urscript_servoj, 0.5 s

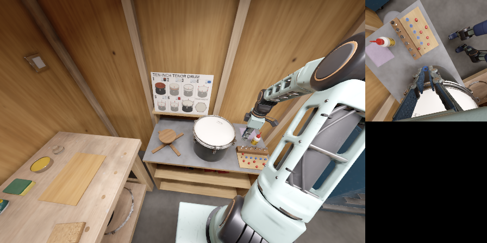R joints 35 34 17 103 -13 45 -84, 488 -182 223, 0 0 -100, -96 28 0, 14. Torso joints 430. Base. Camera 0 143 808, 70 7 -71, 11 -99 0
servoj([0.6071, 0.5880, 0.2973, 1.8007, -0.2339, 0.7836, -1.4743])
rq_move(230)
set_torso([0.430])
set_base([0.000, 0.000, 0.0000])

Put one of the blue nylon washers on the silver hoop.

servoj([0.3401, 0.5775, 0.3060, 1.6834, -0.2106, 0.9158, -1.1303])
rq_move(247)
set_base([0.000, 0.000, 0.0001])
